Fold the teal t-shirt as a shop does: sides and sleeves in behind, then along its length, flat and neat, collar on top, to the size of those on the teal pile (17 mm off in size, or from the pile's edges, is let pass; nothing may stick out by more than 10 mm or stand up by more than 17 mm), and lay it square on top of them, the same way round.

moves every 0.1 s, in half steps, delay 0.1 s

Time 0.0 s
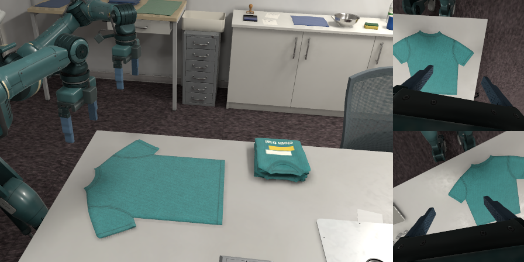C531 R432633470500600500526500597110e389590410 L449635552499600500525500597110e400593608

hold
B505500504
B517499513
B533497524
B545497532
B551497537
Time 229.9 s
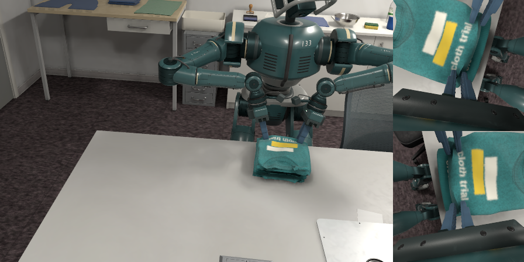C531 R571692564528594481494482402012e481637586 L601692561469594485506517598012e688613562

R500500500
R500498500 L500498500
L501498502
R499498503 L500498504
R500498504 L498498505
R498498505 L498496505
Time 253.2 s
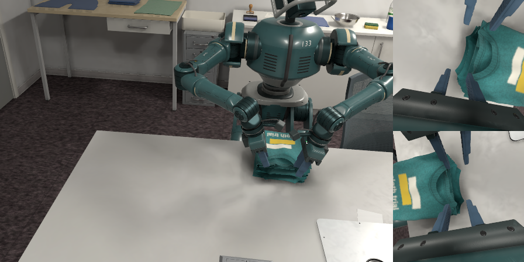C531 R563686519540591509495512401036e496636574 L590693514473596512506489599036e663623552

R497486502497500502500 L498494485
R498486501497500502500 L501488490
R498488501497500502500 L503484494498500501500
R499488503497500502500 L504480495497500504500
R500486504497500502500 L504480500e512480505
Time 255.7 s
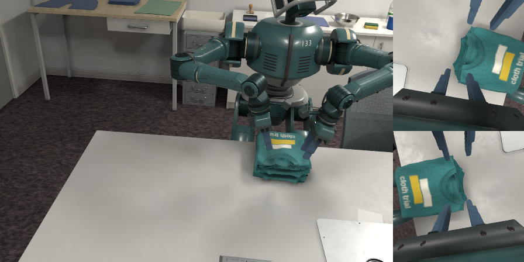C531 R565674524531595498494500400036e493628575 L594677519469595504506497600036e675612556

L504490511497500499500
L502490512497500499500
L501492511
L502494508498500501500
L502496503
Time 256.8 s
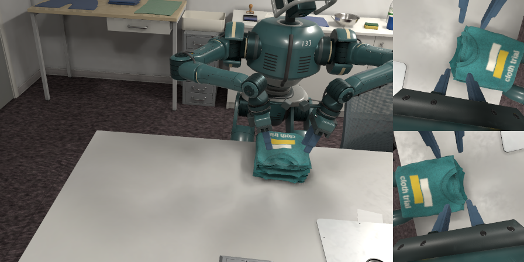C531 R565674528531595497494499400036e490627577 L596675525470595502506500600037e680609558

R506502563497500502500e472496520 L507504562495500498500
R505506570497500502500e473500522 L507508570495500498500
R504508576494500501500e473498525 L507508574495500498500e521480518
R504512576494500501500 L509512573495500498500e516480516
R505514575495500503503 L509514573493500499503
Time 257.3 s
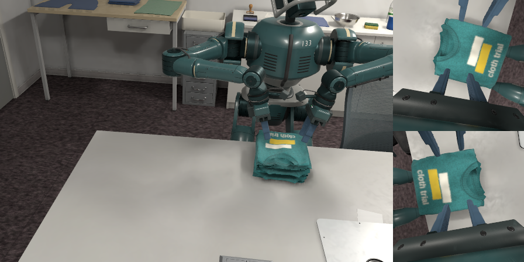C531 R567676546529595492494493400039e483627583 L598676543471596496506506600039e685604563

R505518570495500503500 L509518569492500498500
R505520566494498501500 L507520562494500497500
R502522561494498501500 L505522557495500498500
R503522554495500503500 L506522552495500498500
R502522545497500502500 L505522545495500498500
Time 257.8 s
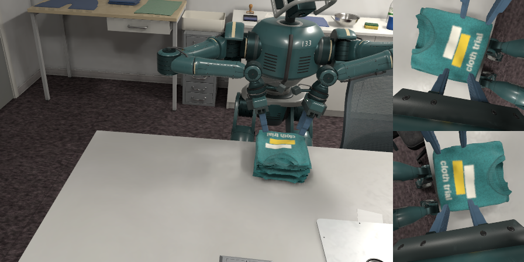C531 R568681564527595486495487401042e480629586 L600681561472595489506513599042e686602564

R503522537497500502500 L504522537495500498503e484498493
R501520531497500502503 L502520529495500498500e486496492
R502518524497500502500 L503518521
R500514512497500502500 L502516512497500499500
R499512503 L500512504
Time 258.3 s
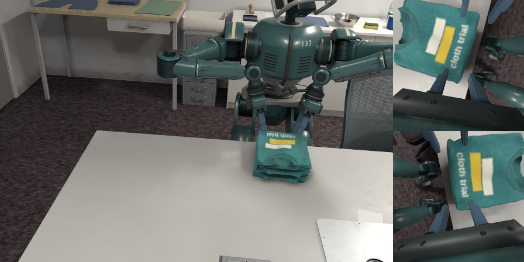C531 R569686573525595482495482402045e480632586 L601687570473595485506517598045e682603562

R500512500497500499500 L499512498497500499500
R501514497496500500500 L500514496496500500500
R501514497496500500500 L501514497496500500500
R501516497496500500500 L500516500496500500500
R499516498496500500500e500504500 L499516498496500500500
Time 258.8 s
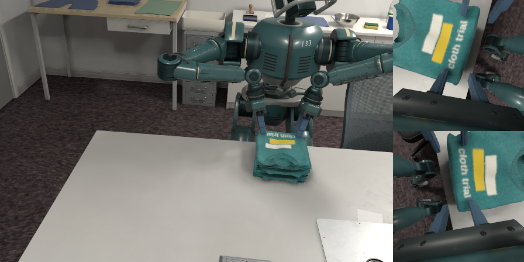C531 R569690572525594478494479402045e481634586 L601690569473595482506521598045e681606560

R499514498496500500500 L501514497496500500500
R501512497 L501512497
R501510497497500499493 L499510498497500502493
R500506496496500500500 L500506496496500500500
R500502496496500500488 L502502495496500500488
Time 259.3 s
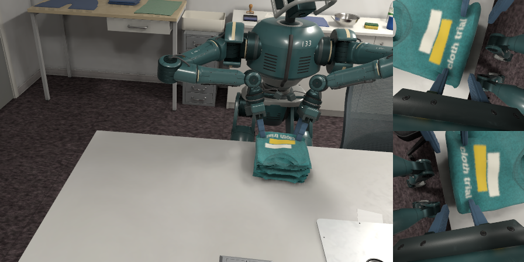C531 R569693571525594475494475403041e481636586 L601694569472594478506524597045e680608559

R500500496496500500500 L499500494496500500500
R499500494496500500495 L499500494496500500483
R499500494496500500500 L499500494496500500500
R500500496496500500496 L500500496496500500491
R500500496496500500500 L500500496496500500500
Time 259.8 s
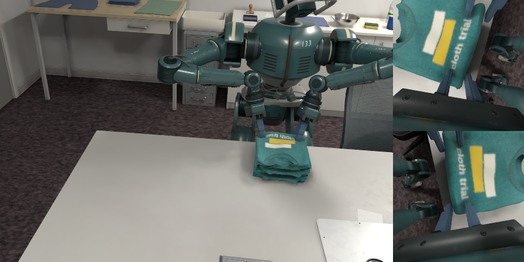C531 R569693570524592471495471404024e481636586 L601694567472593474506529596024e679609558

R500500496 L500500496496500500500
R500500496498500501500
hold
hold
hold
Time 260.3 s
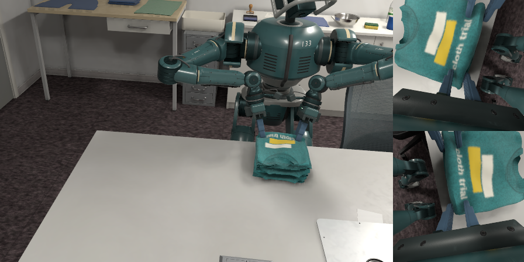C531 R569693569524592469495469405024e481636586 L601694567472592472506531595024e679609558

R499500498499500498497 L500500496500500500497
R500500496497500499505 L499498494498500501496
R500500496498500501509 L500498496497500499500
R502500495498500501497 L502500495497500499497
R501500493 L501500493e498494501
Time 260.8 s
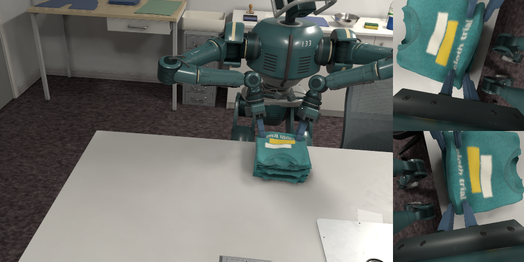C531 R569693568524591467495468406017e481636586 L601693565472591470506532594017e679609558

R499500494497500499500 L499500494498500501500
R499500494 L499500494
R500500496498500501500 L500500496497500499500
R501500497498500501500
hold
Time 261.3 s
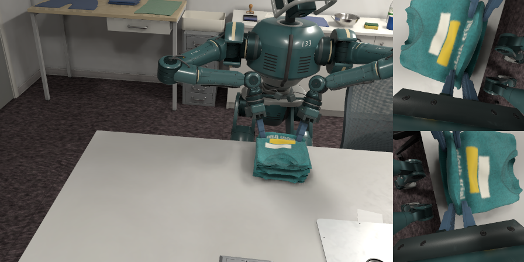C531 R568693567524591466495466406016e481636586 L601693564472591469506534594017e679608558

R500502500
hold
R499500498500500500497 L500500500500500500497
R499500498500500500496 L499500498
R499500498498500501500 L501500497498500501496
R501500497497500499500 L501500497
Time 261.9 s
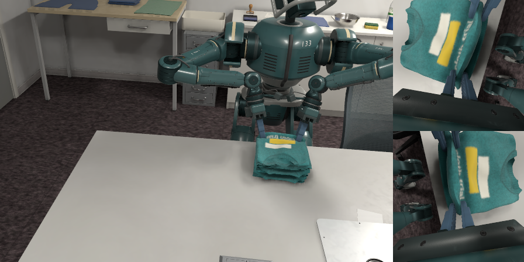C531 R568693567524591465495465406013e481636586 L601693564472591468506535594013e679608558

R501500497497500499497 L501500497497500499497
hold
R499500498498500501497 L498500497497500499497
R501500497 L500502496497500502500
R500500496497500499500 L501502497
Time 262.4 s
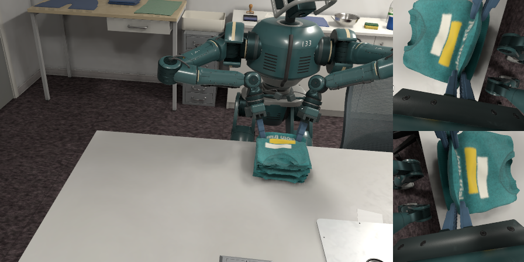C531 R568693566524590463495464407008e481636586 L601693563472590466506537593007e679609558

hold
hold
L499502498
L499502498499500498505
hold
R500500500500500500504 L499502498500500500497
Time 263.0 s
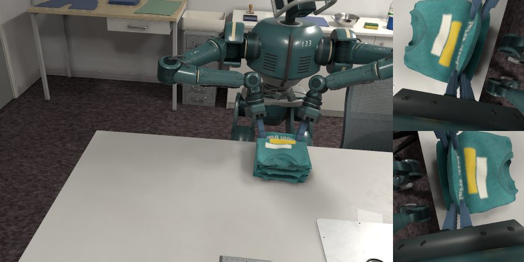C531 R568693566524589463495463407008e480637587 L601693563472590466506537593012e678609558

R500500500500500500495
R500500500500500500497
R500500500501500502496 L500500500500500500497
R500500500503500501500 L500500500504500500500
R500500500507500501500 L501500502509500500500
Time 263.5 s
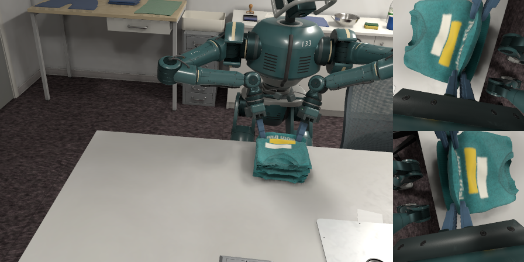C531 R568692566524590463495463407009e481636586 L601693563472590466506537593007e679609558

R498498501513500499500 L501500502513500499500
R501496502516500500500 L501498502515500498500
R501496502518500499500 L499496503518500499500
R500496504518500499500 L500496504518500499505e504484507
R499496503518500499500 L501496502518500499500
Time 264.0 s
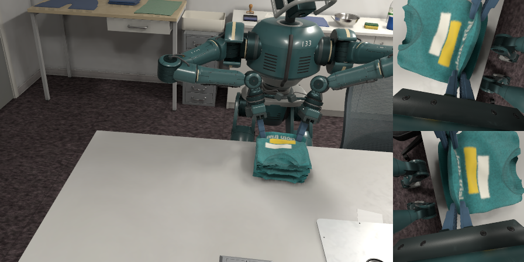C531 R568692566525594476495476403008e481634586 L601692564472594479506524597007e681606560

R501496502516500500500 L501496502517500497497
R501498502513500499500 L501496502515500498500
R501498502511500499500 L499498503512500500500
R500498500506500499500 L499498503507500501497
hold
